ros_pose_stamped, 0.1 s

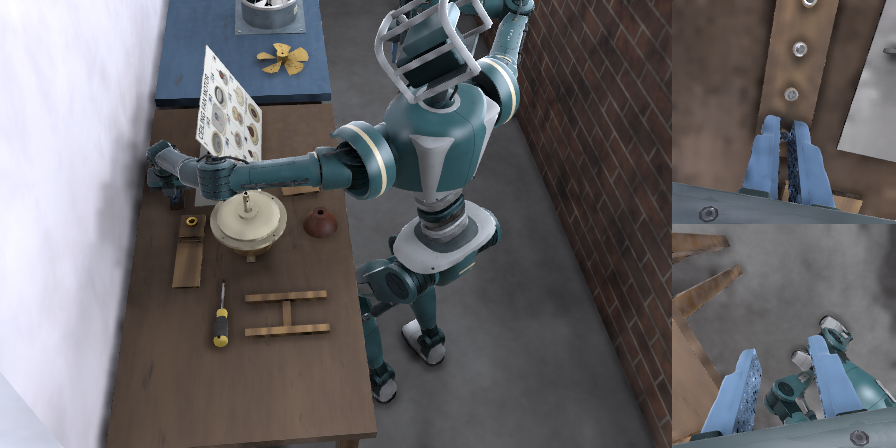R 427 -277 230, 1 1 -100, -66 -75 -1, 36. L 505 501 32, 15 -11 -98, -54 -84 1, 8. Base. Camera -716 919 1371, 49 -41 -76, -62 -79 3
right_pose: {position: {x: 0.4267, y: -0.2768, z: 0.2302}, orientation: {x: -0.936, y: 0.351, z: -0.001, w: 0.006}}
right_gripper: {position: 0.0362}
left_pose: {position: {x: 0.5046, y: 0.5014, z: 0.0317}, orientation: {x: 0.955, y: -0.281, z: 0.085, w: 0.030}}
left_gripper: {position: 0.0081}
base: {forward: 0.0000, left: 0.0000, turn_left: 0.000}

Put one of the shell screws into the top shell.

left_pose: {position: {x: 0.5046, y: 0.5014, z: 0.0387}, orientation: {x: 0.955, y: -0.281, z: 0.085, w: 0.030}}
left_gripper: {position: 0.0002}
base: {forward: 0.0000, left: 0.0000, turn_left: -0.001}
